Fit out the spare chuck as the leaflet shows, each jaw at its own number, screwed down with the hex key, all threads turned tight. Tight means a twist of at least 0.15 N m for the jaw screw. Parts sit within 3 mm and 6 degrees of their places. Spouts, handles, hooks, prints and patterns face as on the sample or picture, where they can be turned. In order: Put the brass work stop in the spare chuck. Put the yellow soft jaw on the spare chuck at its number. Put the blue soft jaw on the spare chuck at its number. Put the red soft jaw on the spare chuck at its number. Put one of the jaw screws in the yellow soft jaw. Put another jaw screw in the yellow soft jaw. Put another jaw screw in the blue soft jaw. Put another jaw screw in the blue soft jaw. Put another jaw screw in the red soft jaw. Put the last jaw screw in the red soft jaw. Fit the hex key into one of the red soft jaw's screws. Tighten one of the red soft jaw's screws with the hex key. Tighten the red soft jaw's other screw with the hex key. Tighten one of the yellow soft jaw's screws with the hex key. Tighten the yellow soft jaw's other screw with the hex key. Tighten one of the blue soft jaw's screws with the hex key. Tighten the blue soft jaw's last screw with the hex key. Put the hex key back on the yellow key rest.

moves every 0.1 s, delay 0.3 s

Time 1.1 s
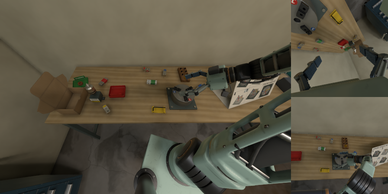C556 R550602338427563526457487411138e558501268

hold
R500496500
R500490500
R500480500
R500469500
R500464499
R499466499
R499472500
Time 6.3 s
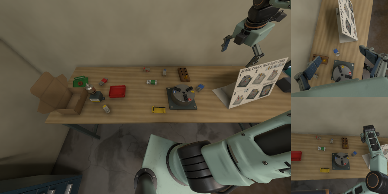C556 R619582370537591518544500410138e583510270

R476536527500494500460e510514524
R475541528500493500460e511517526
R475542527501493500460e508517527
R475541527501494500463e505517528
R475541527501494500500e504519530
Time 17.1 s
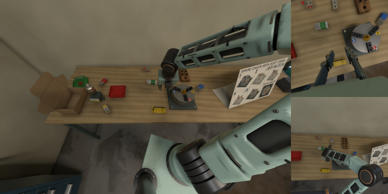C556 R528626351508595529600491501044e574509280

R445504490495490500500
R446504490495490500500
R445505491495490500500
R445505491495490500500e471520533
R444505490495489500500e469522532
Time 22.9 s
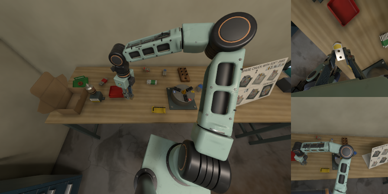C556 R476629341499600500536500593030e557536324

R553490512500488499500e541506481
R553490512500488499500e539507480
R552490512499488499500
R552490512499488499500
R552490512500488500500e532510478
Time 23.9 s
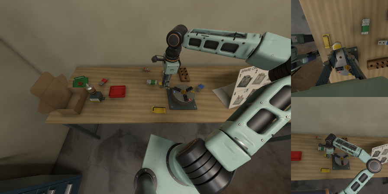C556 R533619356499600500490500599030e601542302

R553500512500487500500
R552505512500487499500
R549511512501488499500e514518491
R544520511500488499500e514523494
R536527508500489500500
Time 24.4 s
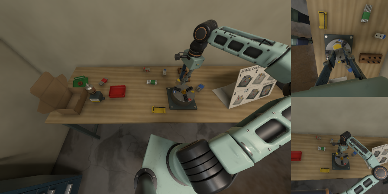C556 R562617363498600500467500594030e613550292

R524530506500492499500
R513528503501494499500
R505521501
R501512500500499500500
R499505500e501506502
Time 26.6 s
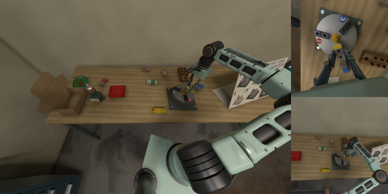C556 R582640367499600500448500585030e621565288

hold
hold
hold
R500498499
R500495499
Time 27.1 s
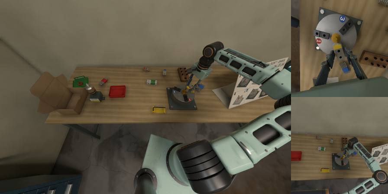C556 R583640368499600501448499585042e622566288

R500489500
R500483501500499500500
R501477502501497499503e498492499
R504472505503496498500e498490497
R507475510504493497500e498490497
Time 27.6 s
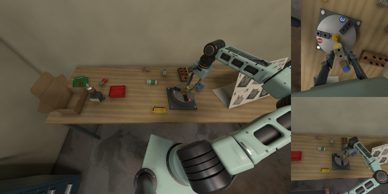C556 R582636367499600501448499585042e621564287

R511482515506490496500e498493499
R514492519507490495500e499499501
R516499520506490495500
R513504517505492496500
R508505512504495497500
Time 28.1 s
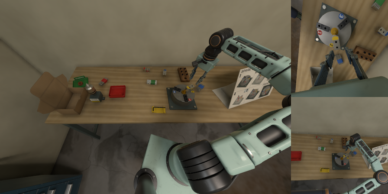C556 R585625371503600507439496579045e620560286

R505504506502497498500
hold
hold
hold
R500500500 B500500501
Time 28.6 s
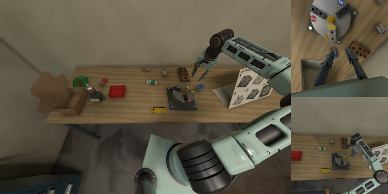C556 R591626379508598516429494570045e620561287

B504502510
B510506526
B517511544
R499501501500500500500 B521514557
B523516562
B523516562
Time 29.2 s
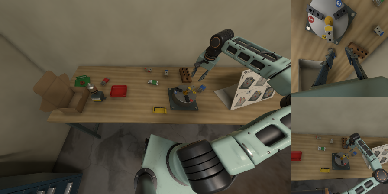C556 R591626380508598516429494570045e620561287

B522515559
B517511545
B510507529
B504502512
hold
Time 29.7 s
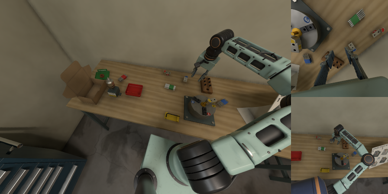C556 R591627379508598516429494570045e621561286

hold
hold
hold
hold
R501501501
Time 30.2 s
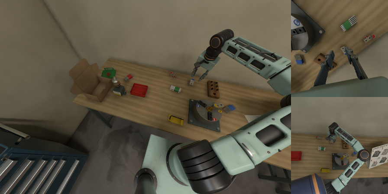C556 R591626379508598516429494570045e620561287

R503503504501498499500
R506507508502496497500
R511514515504493495500
R514522521506490493500
R516530521507488492500e505518501
R514534519508487491500e506521500
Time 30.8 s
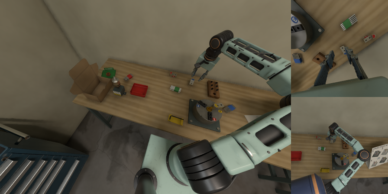C556 R593628381509598518427494568045e620561287

R510534514507489492500e506519498
R507531509505491494500e505516497
R504521505503495496500
R502512503
R501505502
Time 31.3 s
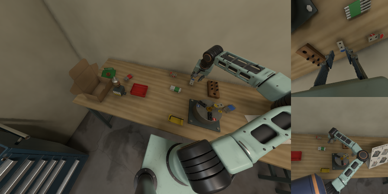C556 R599644391518593532414499551045e622570288

hold
hold
hold
hold
R499503502501499500500
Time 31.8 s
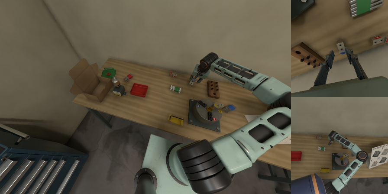C556 R601650393519592535412500547045e623573289

R498506503
R498511505500499500500
R499515507e499511506
R501518507e499515507
R503519507
R504516507
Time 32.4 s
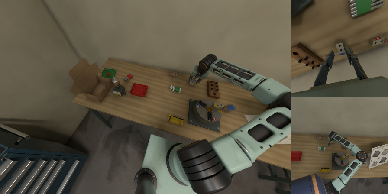C556 R600653394519591536411500546045e623574290

R503514506
R502509503
R501505501
hold
hold
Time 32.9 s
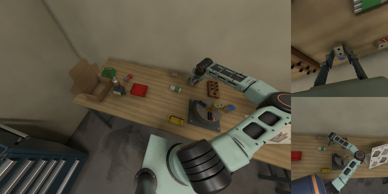C556 R602662398519591536411500546045e622580293

R500500501500500500460
R500500501500500500460
R499500500500500500460
R500500499500500500466
hold
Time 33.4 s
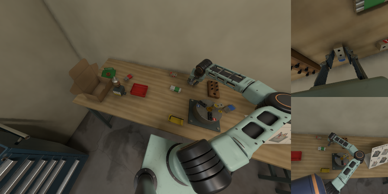C556 R602663398519591536411500546043e622581293

hold
R500500500
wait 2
R500496500
R500491500500501500500
R500483499500504501500e500495499
R499478497499508503500
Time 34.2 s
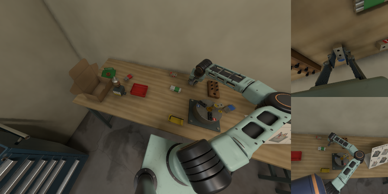C556 R602663398519591536411500546030e622581293

R500474494498513504500
R499473492498515504500
R499475488498517504500e498486499
R499476485498518504500e498488499
R499479482498518503500e499488497
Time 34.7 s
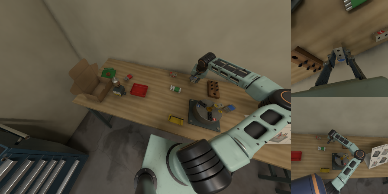C556 R602653396519593531419497559030e621576293

R499479481498518503500
R499481479497518503500
R499482478497519502500
R499484477498519502500e499489496
R499485476498519502500
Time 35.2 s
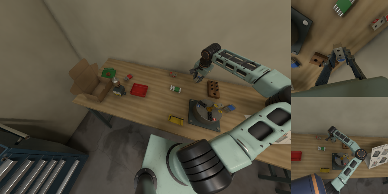C556 R601642387521596520443495582030e620569292

R499486476498518501500
R499486476497518500500
R498487475497518500500e499490494
R499488475498518500500
R499488475498518499500
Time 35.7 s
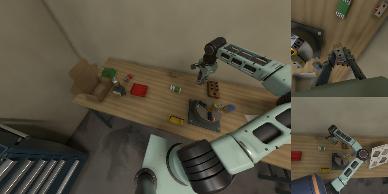C556 R601634375523597508475498597030e620562289

R498487475498519499500
R498487476498519499500e499489493
R499488475498519498500e499490492
R499489475498518497500e496484492
R498490474498518497500e491474490
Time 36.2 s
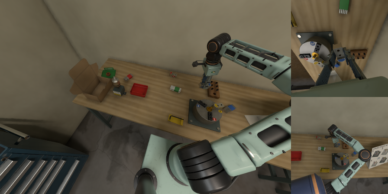C556 R600628363525597497506501600030e619555285

R498492473498518497500e490474490
R499495474498518496500e494484491
R499500475498518496500e496490493
R499505476498518496500e497493495
R499511481498516495500e499498500
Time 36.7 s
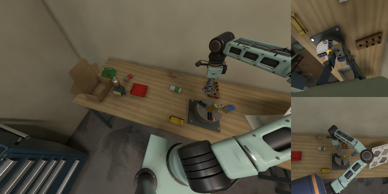C556 R600623347526595484543503590030e617546279

R499517485498515495500
R499521491499512496500
R500520496500508497500
R500515498500504499500
R499510499
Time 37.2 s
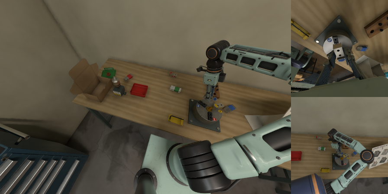C556 R599629337528592472569501573030e616543278

R499505500500500500500
hold
hold
hold
hold
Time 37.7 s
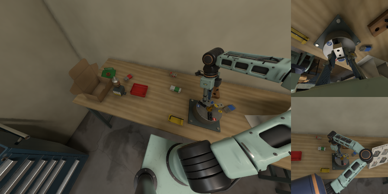C556 R599636336528592471572500569030e616545280

R498500500
R497502500499500500500
R496503500
R496503500499500499500
R497505500
R499506500e503507503
R500505500e504507501
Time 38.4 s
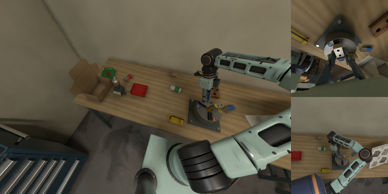C556 R598637336528591470572501569030e616546281

R500503500e501503501
R500502500e500501501
R500502500e500501501
hold
hold
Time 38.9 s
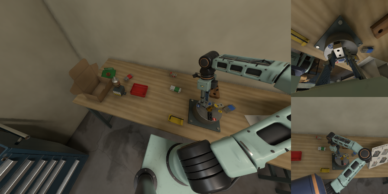C556 R598640336528591470572500569030e617548283

R500501500500500500512
hold
hold
hold
R500498500
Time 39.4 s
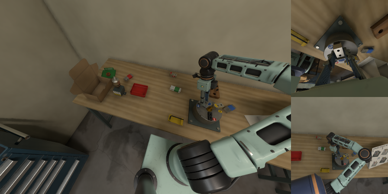C556 R598641336528591470572501569034e617549283

R500494500
R500487501500500501500
R499479503
R497475510501499503503
R494476519503497506503e498497501
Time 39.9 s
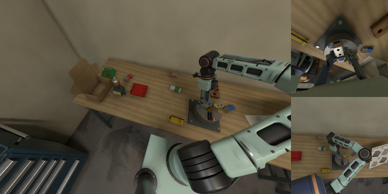C556 R598639336528591470572501569042e617548283

R492482531504496508503e500505508
R489491541505495510500e500513517
R486498549506494512500e499517522
R486504550507493512500e499521524
R486507551508493512500e498522525
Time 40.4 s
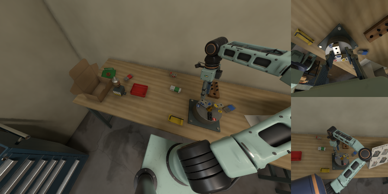C556 R595628346520595475569505572045e615546283

R486509550508494511500e496521524
R486510552508494511500e495524524
R487511550509494511500e494525525
R486511551509493511500e492525524
R486511550510493510500e490524524
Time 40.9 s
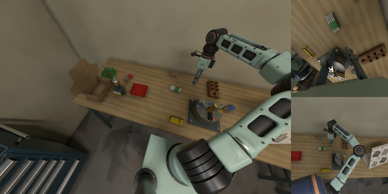C556 R587630373500599488558510581045e614556296

R486512550510494510500e488524523
R487514550510494510500e485525524
R487517548510494510500e483526525
R488521544510494509500
R489523537509495508500
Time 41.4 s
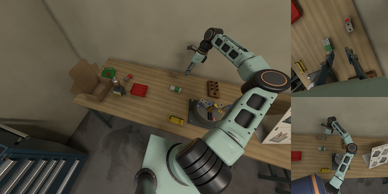C556 R579636400480598502546508588045e608570311

R491524528508497506500
R493521518506498503500
R496514508503499501500
R498507503
R499503501501500500500
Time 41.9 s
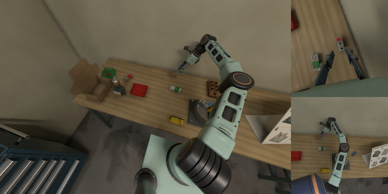C556 R573647419464593513537502593045e598583322

hold
hold
hold
hold
R498504501
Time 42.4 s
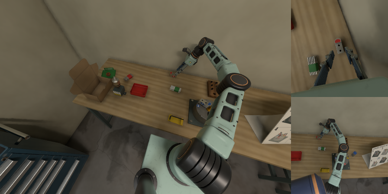C556 R572650421464592514537500593045e597586323

R496509502
R493515503500499500500
R491520504
R490521504
R492520503e495514505
R495514502
R497508501
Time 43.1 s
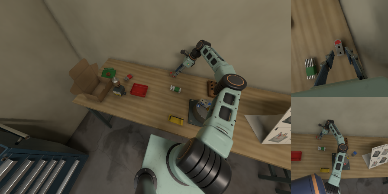C556 R569656422464592514536500593045e596588324

R499502501
hold
hold
R500500500500500500460
R500500500500499500460
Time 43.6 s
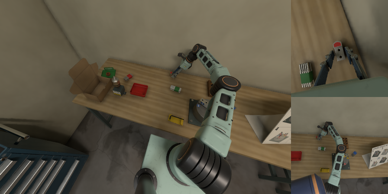C556 R567662423464592514536500593045e594592325

R500500500500499500460
R500500500500500500463
hold
hold
hold
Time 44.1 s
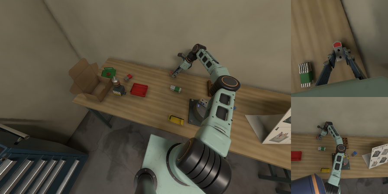C556 R567662423464592514535500594030e594592326

hold
R500495500
R499489499500502500500
R497478498499505500500
R495469495498508499500
R491461491498513498500
R486459486498516498500e517472485
R480461480498518498500
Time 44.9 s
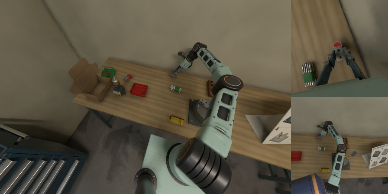C556 R566658423464592515539500592030e595589324

R476465477497519498500
R473470473497519499500
R471474471498518499500e506470485
R469478470499518499500e503471486
R468479470499519499500e499470488
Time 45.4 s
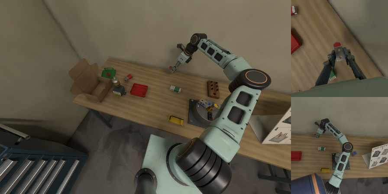C556 R558639414475595520564501577030e603573316

R470482471499518500500
R474486475499515500500
R481490482500511500500
R488493488500507500500
R495497494
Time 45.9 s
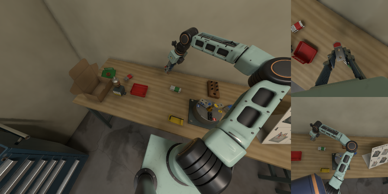C556 R542628398485596525586500550030e604556309

R499498499
hold
hold
hold
R500499500 B499498500
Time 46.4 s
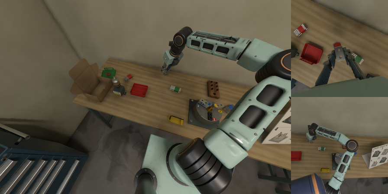C556 R536625392489596526591500540030e601550307

B499496500
B499492500
B499489500
B498486500
B497483500
B496480500
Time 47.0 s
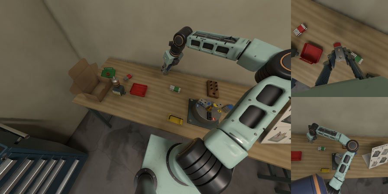C556 R536625392489596526591500541030e602550308

B496478500
B496476500
B496473500
B495470500
B495468500
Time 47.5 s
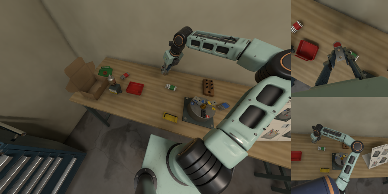C556 R536625392488596526591500541030e603550307

B495466500
B495465500
B494463500
B493462500
B493462500
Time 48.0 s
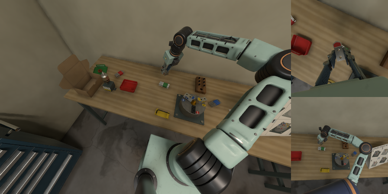C556 R536625392488596526591500541030e601550308

B494462500
B494461500
B494460500
B494460500
B494462500
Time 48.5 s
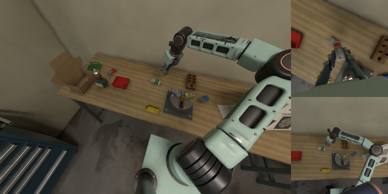C556 R536625392488596526591500541030e601550308

B494462500
B493462500
B494463500
B494466500
B495467500
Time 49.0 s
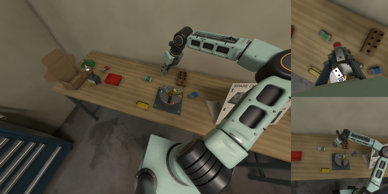C556 R536625392488596526591500541030e602550307

B495468500
B495470500
B495472500
B496475500
B497478500
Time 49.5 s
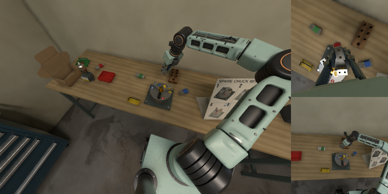C556 R536625392488596526591500541030e601550308

B497481500
B497483500
B498486500
B498489500
B499492500
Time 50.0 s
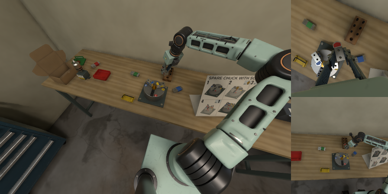C556 R536625392488596526591500541030e601550307

B499495500
hold
hold
hold
hold
